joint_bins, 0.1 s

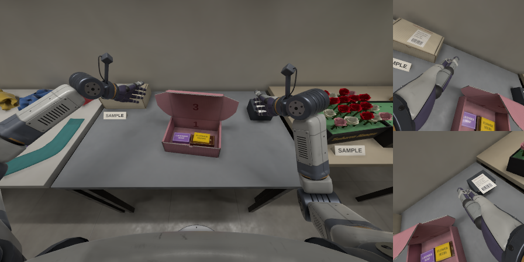R joints 26 27 -3 123 39 -93 90, 563 -201 200, 32 76 -56, 75 -57 -35, 29, tips 57 103 75, 27 142 98, 4 151 104, -18 143 99, -39 119 90. L joints 63 60 -58 100 80 -51 83, 625 212 199, 9 -82 -56, -88 -33 34, 30, tips 56 -104 74, 27 -143 97, 4 -153 102, -18 -145 98, -40 -122 86. Torso joints 635. Base. Head 0 50. Camera 127 0 563, 65 0 -76, 0 -100 0

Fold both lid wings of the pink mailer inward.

126 122 130 123 129 138 127 77 128 128 128 128 128 128 128 128 128 128 128 128 128 128 128 126 125 127 124 135 137 127 79 128 128 128 128 128 128 128 128 128 128 128 128 128 128 127 128 128 128 128 128 128
